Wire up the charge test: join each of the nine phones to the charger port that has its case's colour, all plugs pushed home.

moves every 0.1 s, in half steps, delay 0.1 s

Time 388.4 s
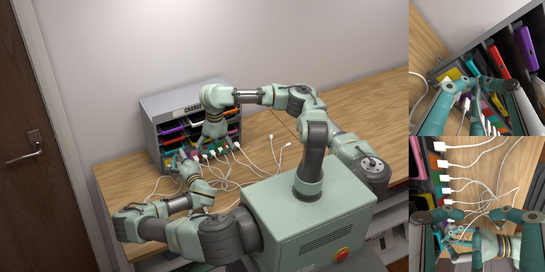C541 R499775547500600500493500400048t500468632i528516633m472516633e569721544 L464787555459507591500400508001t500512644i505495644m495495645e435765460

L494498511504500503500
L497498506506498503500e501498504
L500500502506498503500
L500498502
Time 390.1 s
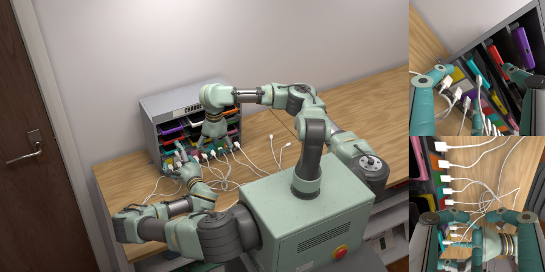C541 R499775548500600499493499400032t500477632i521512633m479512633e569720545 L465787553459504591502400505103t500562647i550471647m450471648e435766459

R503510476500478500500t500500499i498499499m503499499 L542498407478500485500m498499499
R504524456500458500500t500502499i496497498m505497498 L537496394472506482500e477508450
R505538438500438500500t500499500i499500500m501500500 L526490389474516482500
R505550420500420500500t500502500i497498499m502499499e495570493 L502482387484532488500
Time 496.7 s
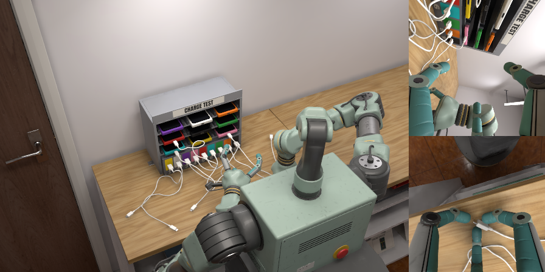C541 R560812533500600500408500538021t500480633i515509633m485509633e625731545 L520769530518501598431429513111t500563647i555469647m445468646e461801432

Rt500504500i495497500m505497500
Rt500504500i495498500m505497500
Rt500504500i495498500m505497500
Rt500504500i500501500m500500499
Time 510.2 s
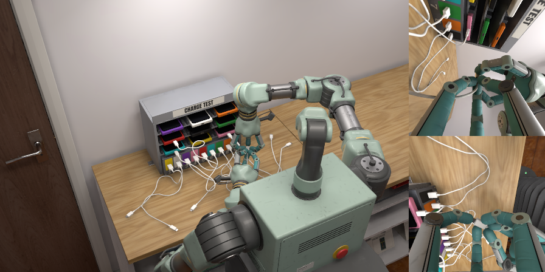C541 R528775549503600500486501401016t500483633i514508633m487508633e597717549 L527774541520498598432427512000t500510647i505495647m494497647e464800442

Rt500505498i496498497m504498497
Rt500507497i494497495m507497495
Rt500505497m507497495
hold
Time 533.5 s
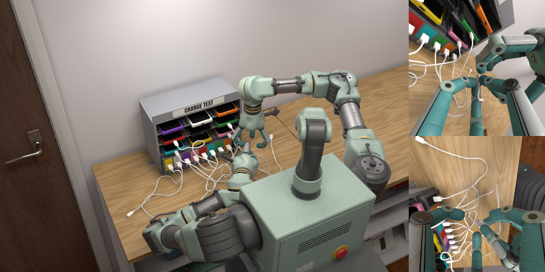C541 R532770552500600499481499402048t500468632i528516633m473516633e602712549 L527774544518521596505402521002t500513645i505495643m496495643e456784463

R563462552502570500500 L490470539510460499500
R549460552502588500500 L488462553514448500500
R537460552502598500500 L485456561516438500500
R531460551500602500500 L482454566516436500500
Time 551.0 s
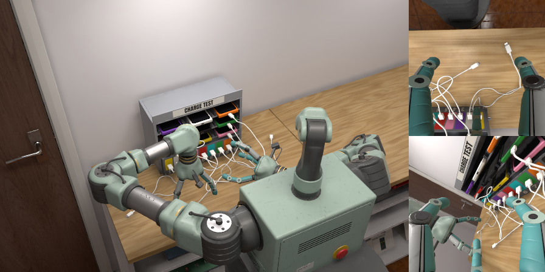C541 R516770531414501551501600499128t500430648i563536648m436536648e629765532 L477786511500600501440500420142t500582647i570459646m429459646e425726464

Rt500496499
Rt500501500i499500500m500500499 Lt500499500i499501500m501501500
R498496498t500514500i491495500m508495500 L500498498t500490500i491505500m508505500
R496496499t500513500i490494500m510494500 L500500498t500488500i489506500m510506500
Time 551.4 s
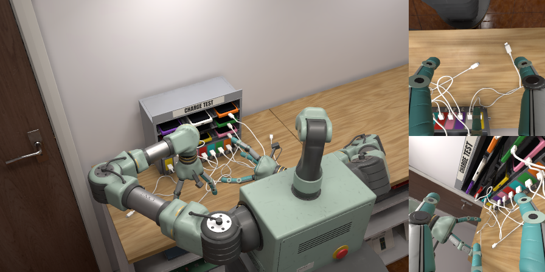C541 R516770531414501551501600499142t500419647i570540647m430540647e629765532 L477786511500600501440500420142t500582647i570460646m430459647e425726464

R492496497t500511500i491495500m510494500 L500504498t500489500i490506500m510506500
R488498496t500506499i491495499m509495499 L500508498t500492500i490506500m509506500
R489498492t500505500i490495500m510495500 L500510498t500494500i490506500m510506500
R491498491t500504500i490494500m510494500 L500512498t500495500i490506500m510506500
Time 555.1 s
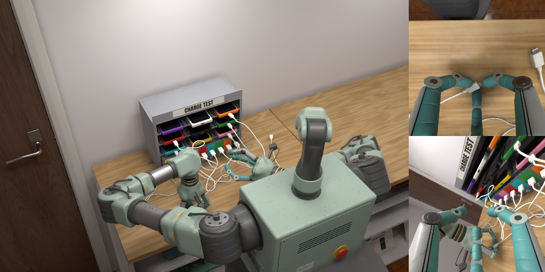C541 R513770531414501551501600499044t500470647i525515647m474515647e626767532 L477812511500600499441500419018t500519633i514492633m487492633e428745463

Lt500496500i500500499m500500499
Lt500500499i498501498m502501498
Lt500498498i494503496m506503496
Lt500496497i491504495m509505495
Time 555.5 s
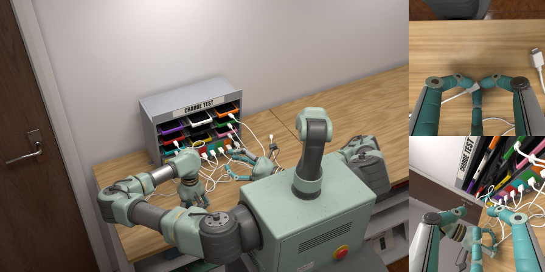C541 R513770530414501551501600499044t500470647i525515647m474515647e626767532 L477812511500600500441500419015t500517633i514493633m487493633e428745463

Lt500494497i490505494m510505494
Lt500495497
Li490504494m511503494
Lm510502494
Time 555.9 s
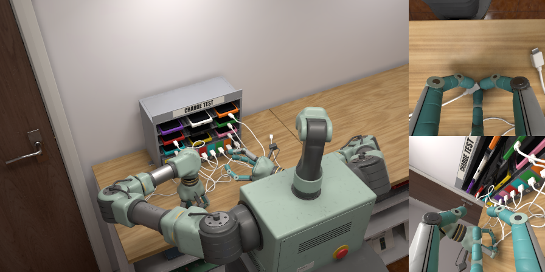C541 R513770531414501551501600499044t500470647i525515647m474515647e626767532 L477812511500600499441500419012t500515631i513494632m488495632e428745463

hold
L500490498
L500480498
L502460498500504500500
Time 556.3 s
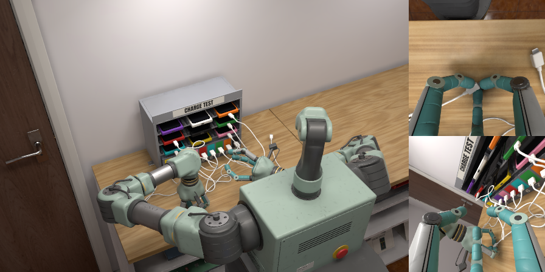C541 R513770531414501551501600499044t500470647i525515647m474515647e626767532 L477812511500600499441500419011t500514631i513494632m489495632e428745463

L504440501500508500500
L507424509500524500500
L514418518500544500500
L520418529500568500500
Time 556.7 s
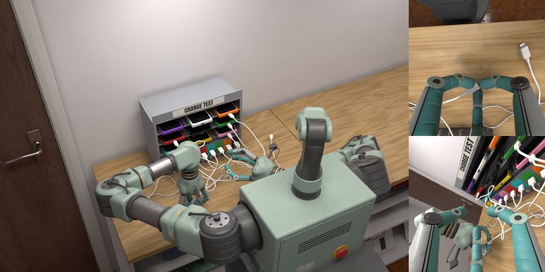C541 R513770530414501551501600500044t500470647i525515647m474515647e626767532 L478803512500600500436500423011t500514631i513494632m489495632e427740464

L527424538500586500500t500497498i490502494m510501494
R500498498 L528426542500598500500e532480545
L530430545500604500500
R493500493 L532430547500606498500
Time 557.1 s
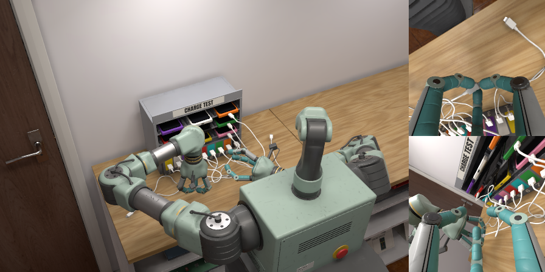C541 R513770531414501551501600499044t500470647i525515647m474515647e626767532 L481792518500600499409500460011t500514631i512494632m489495632e430734470

R484504486 L532430547500608498500
R469512473 L530432545500604498500
R453520463 L528434542500600500500
R449522458 L523444536502586500500
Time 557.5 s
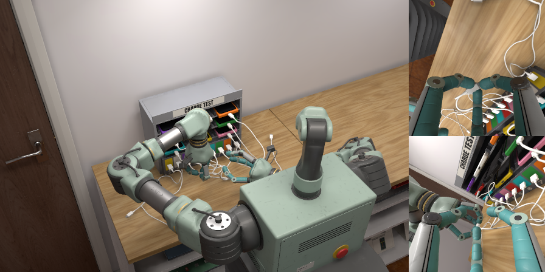C541 R511771529414501551501600500044t500470647i525515647m474515647e623769532 L486781526500600499401501516011t500514631i512494632m489495632e435731477

R453520463 L519456525502566500500e530496529
R467514473 L512472514502542500500
R480506483 L507484507500522500500
Lt500498499m511501494
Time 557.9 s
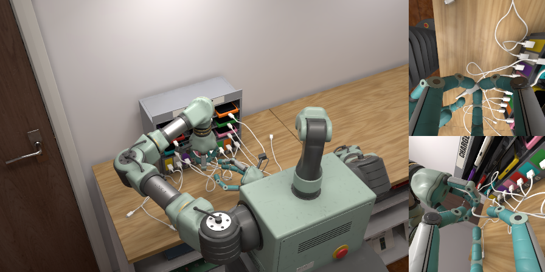C541 R504775523414501551500600500044t500470647i525515647m474515647e614775530 L489775530500600500413500549011t500514631i512494632m489495632e440729481

hold
hold
hold
hold
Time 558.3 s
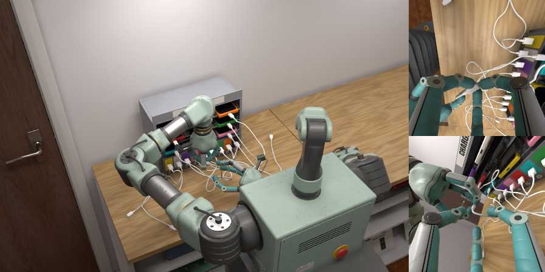C541 R503775523414501551501600500044t500470647i525515647m474515647e613776529 L489775531500600499414500551011t500514631i513494632m489495632e441729482

hold
R487492506495504491500t500505500i496497500m504498500
R472488512492506483500
R459486518491508478500t500505500i496497500m504498500
R455490520493506481500t500505500i495498500m504497500
R461494519496504487500t500505500i495498500m504497500
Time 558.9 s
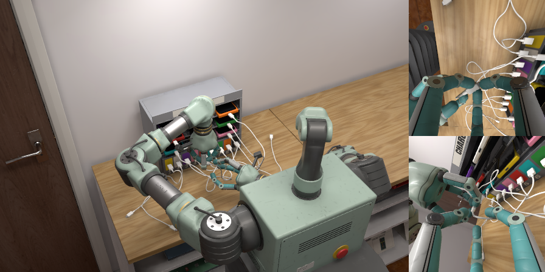C541 R500774525415508553507600496035t500475646i522512647m478513647e608776531 L489775531500600499414500551011t500514631i513494632m489495632e441729482

R469496516t500505500i495498500m504497500e467480516
R480498511t500505500i496497500m504498500
R489498507t500505500i496497500m505498500 Lt500499500i489502494m511501493
R493498503t500505500i496497500m505498500
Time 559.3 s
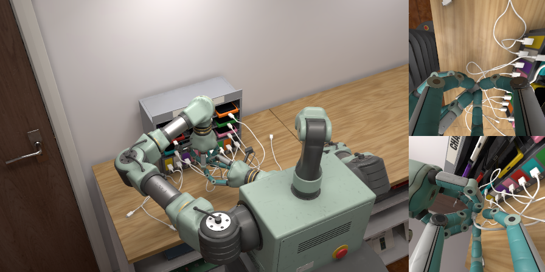C541 R494774528417513554512599494024t500481647i517510647m482510647e602773533 L489775531500600499414500551011t500514631i513494632m489495632e441729482

Rt500505500i495497500m505498500
Rt500505500i495497500m504497500
Rt500499500i495497500m504497500
Ri494497499m505497499
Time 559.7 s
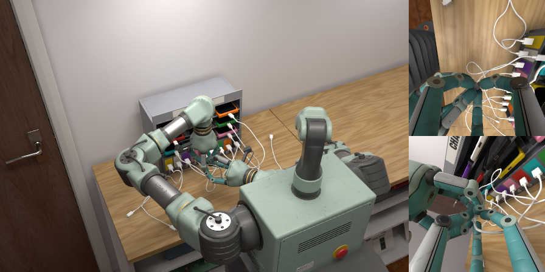C541 R493774528417513554512599494014t500485647i513507647m487508647e601773533 L489775531500600499414500551011t500514631i512494632m489495632e441729482

Ri494496499m505496499
Ri494496499m505497499
Ri495496500m505497500
Ri496497499
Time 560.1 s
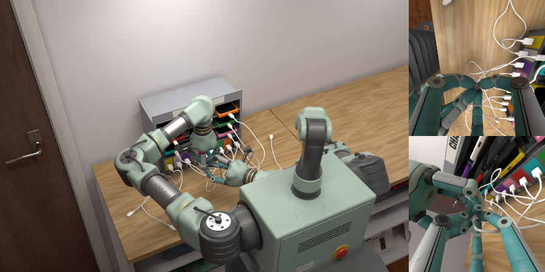C541 R493774528417514554512599494009t500483647i508505647m491506647e601773533 L489775531500600499414500551011t500514631i512494632m489495632e441728482

Rt500502499i498498498
Rt500516492i481488485m518489486
Rt500529482i466480467m532480468
Rt500537473i459475451m540476452
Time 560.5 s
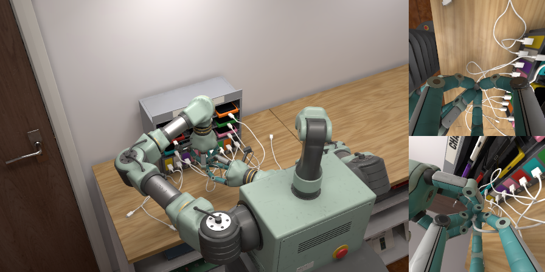C541 R493774528417514554512599494004t500485646i505504646m494504646e601773533 L489774531500600499414501551011t500514631i512494632m489495632e441728482

Rm538477454
Ri461476453 Lt500500501i492502495m508502495
Lt500500501i497500498m503500498
Rt500534474 Lt500501500i501500500m499500500
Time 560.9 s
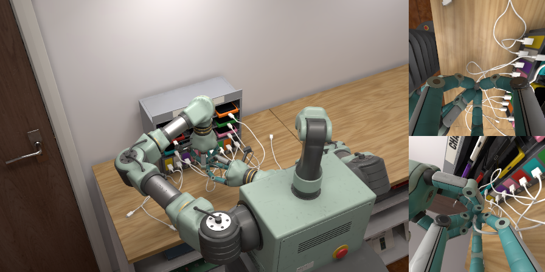C541 R493774529417514554512599494001t500486645i504504646m495504645e601773533 L489774531500600499414500551012t500514631i513494632m488495632e441728482

R500496498500500500500 Lt500502500i502499500m498499500
Lt500504500i502498500m497498500
Lt500505500i503497500m497497500
Rm538477455 Lt500512501i511492500m488491500
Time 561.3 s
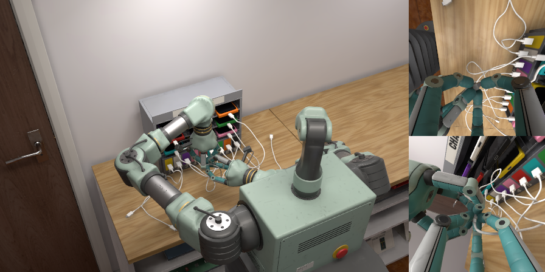C541 R493774529417514554512599494001t500487645i504504646m495504645e601773533 L489775531500600499414500551018t500518632i515493632m486493632e441728482

Lt500514501i516488500m483488499
Lt500511502i516488500m484489500
Lt500506501i507495500m493496500
L500496498t500502500i501500501m500500501
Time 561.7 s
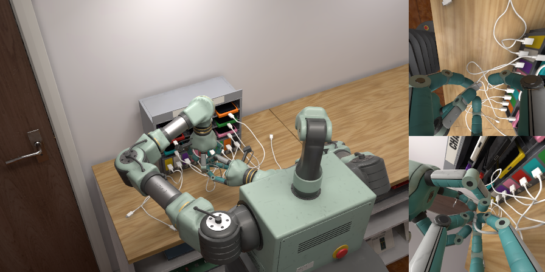C541 R493774529417514554512599494001t500486645i504504646m495504645e601773533 L489775531500600499414501551051t500531633i530482632m471483632e441729482

R503498496 L498488498i497502500
L490480499
L471468494
R500498498500502500500 L449460487500498500500
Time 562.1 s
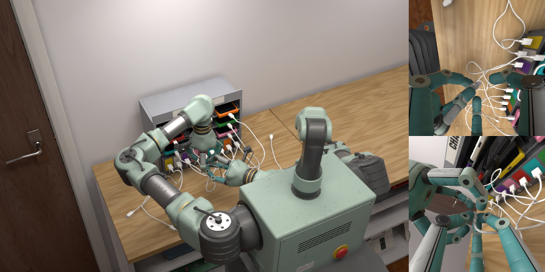C541 R493774528417514554512599494001t500486645i504504646m495504645e601773533 L489773531500600499414500551049t500532633i528484632m472484633e441728482

R492494501500506500500 L423458477500486500500
R479486505502514502500 L403460470500470500500
R458476514502528502500 L393462471500444500500
R438464521503542505500 L390462476500424500500e447466436
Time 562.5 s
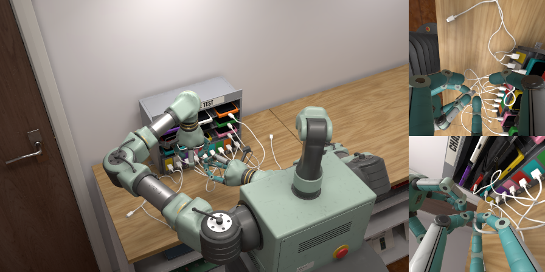C541 R492773529419513557512599494001t500487645i504504646m495504645e599774533 L477767528500600499410500543048t500532633i528484632m472484633e434723476

R423456529503554507500 L391462482502406500500
R414452534503562507500 L393462487502400500500
R416452538503562507500 L399462488500398500500
R419454541503556505500 L407464489500404500500
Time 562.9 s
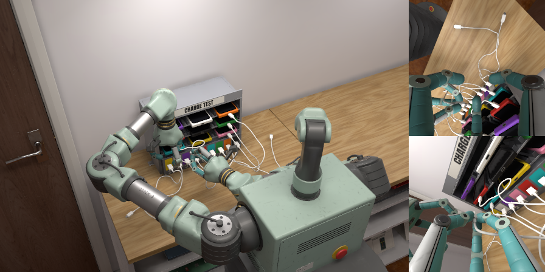C541 R478766536441509580506600493001t500487645i504504646m495504645e571783520 L457761525501600500401501488048t500532633i528484632m472484633e425714464

R435466547503542505500 L426470491500422500500
R448474551502528502500 L448478495500444502500
R467486548502516502500 L472486498500466502500
R480490540 L490492499
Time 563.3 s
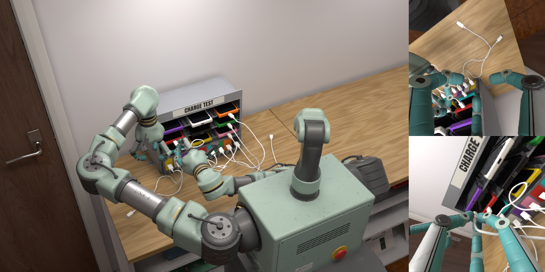C541 R470762543457508590503600493001t500487645i504504646m495504645e558781514 L447758524501600500411501455048t500532633i528484632m472484633e422710459

hold
R497496510
hold
hold
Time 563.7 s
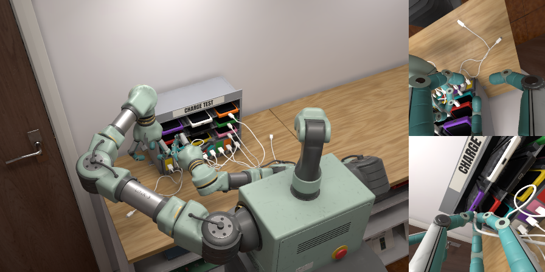C541 R468762547459507591503600493001t500487645i504504646m495504645e555778515 L446757524500600500413500451048t500532633i528484632m472484633e422709459

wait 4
R504496499 L504496499
L506496499
R504496501
Re501490506
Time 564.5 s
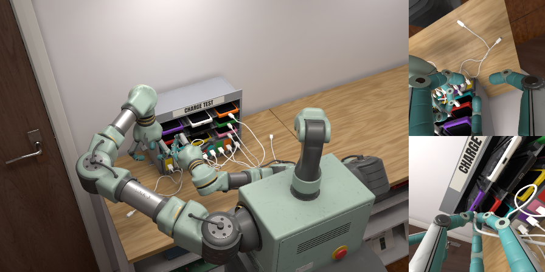C541 R468762547459507591503600494001t500487645i504504646m495504645e555778515 L446757524500600500413500451048t500532633i528484632m472484633e422709459

hold
R504496499
hold
hold
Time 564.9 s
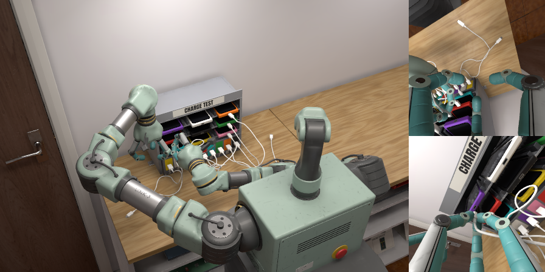C541 R468761547459507591503600493001t500487645i504504646m495504645e555777516 L447757524500600500413500451048t500532633i528484632m472484633e422709459

R497498508496510497500
R492498517495518495500
R489496523495518495500
R491496523
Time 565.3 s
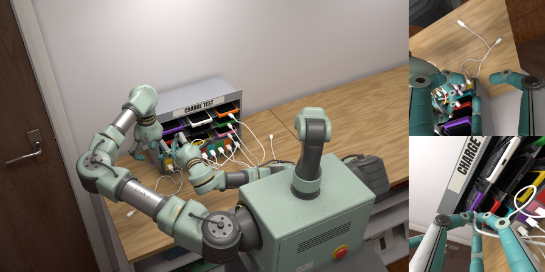C541 R467762549464509593504600492001t500487645i504504646m495504645e553777514 L447757524500600500413500451048t500532633i528484632m472484633e422709459

R493496519
R495496518
R495498518
R495498520
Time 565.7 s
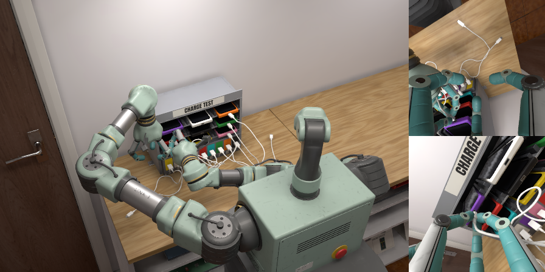C541 R465762552467510594505599491001t500487645i504504646m495504645e550775513 L447757524500600500413500451048t500532633i528484632m472484633e422709459

R495498523
R494496525
R493498533m538477455
R493498537
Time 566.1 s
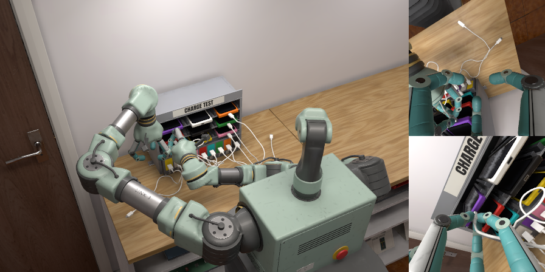C541 R464761554467510594504599491001t500487644i504504646m495504645e550774514 L447757523500600500413500451048t500532633i528484632m472484633e422709459

R493498535
hold
R499500520502500500500t500532476
R502500514504502503500t500532477
